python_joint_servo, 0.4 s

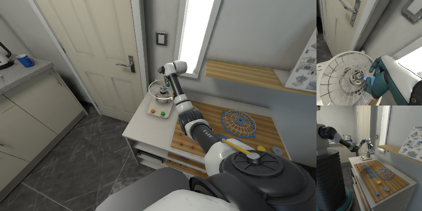R joints 45 19 68 15 -75 8, 646 -391 190, 3 8 -100, 97 -23 1, 7, tips 17 32 106, 18 63 108, 6 44 73, -10 40 65, -21 38 57. Torso joints 385. Base. Head -26 47. Camera 72 -39 705, 60 -30 -74, -44 -90 1
arm.servo_j([0.786, 0.327, 1.190, 0.259, -1.312, 0.131])
arm.gripper.move(0.007)
arm.move_thumb(0.017, 0.032, 0.106)
arm.move_index(0.018, 0.063, 0.108)
arm.move_middle(0.006, 0.044, 0.073)
arm.move_ring(-0.010, 0.040, 0.065)
arm.move_little(-0.021, 0.038, 0.057)
torso.move(0.385)
base.move(0.000, 0.000, 0.000)
head.move(-0.455, 0.822)

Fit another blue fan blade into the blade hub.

arm.servo_j([0.781, 0.338, 1.218, 0.280, -1.338, 0.119])
arm.move_middle(0.006, 0.043, 0.074)
arm.move_little(-0.021, 0.039, 0.059)
